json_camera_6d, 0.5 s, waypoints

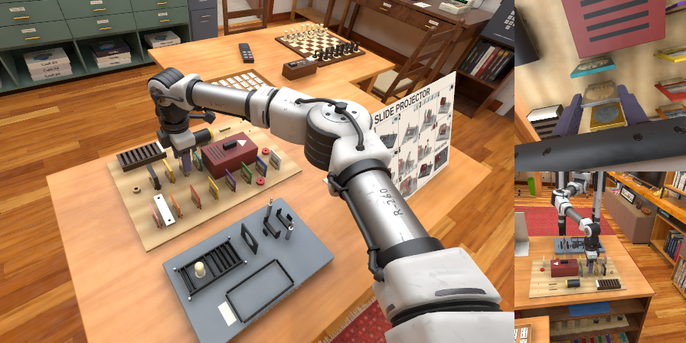R -206 -29 707, -9 66 74, 58 64 -50, 51. Base. Camera 578, 9 -66 -75
{"arm": {"position": [-0.206, -0.029, 0.707], "rotation": [0.812, -0.386, 0.438, 0.578, 0.642, -0.504], "gripper": 0.051}, "base": [0.000, 0.000, 0.000]}

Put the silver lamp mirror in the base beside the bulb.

{"arm": {"position": [-0.199, -0.041, 0.638], "rotation": [0.812, -0.386, 0.438, 0.577, 0.643, -0.504], "gripper": 0.041}, "base": [0.000, 0.000, 0.000]}
